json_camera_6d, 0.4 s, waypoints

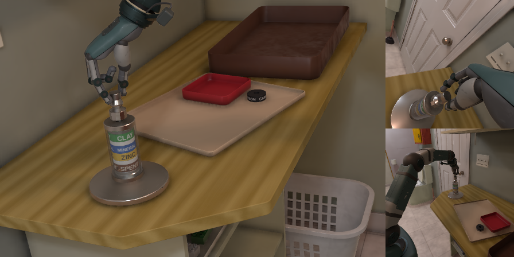R -143 -64 1056, 10 90 42, -99 14 -7, 2, tips 0 34 125, 29 58 126, 6 44 77. Base. Camera 565, -10 -90 -42
{"arm": {"position": [-0.143, -0.064, 1.056], "rotation": [0.123, 0.408, -0.905, -0.988, 0.139, -0.072], "gripper": 0.002, "thumb": [0.000, 0.034, 0.125], "index": [0.029, 0.058, 0.126], "middle": [0.006, 0.044, 0.077]}, "base": [0.000, 0.000, 0.000]}

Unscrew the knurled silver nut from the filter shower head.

{"arm": {"position": [-0.143, -0.064, 1.056], "rotation": [0.123, 0.409, -0.904, -0.988, 0.139, -0.072], "gripper": 0.014, "thumb": [0.015, 0.026, 0.124], "index": [0.015, 0.065, 0.125], "middle": [0.006, 0.044, 0.077]}, "base": [0.000, 0.000, 0.000]}
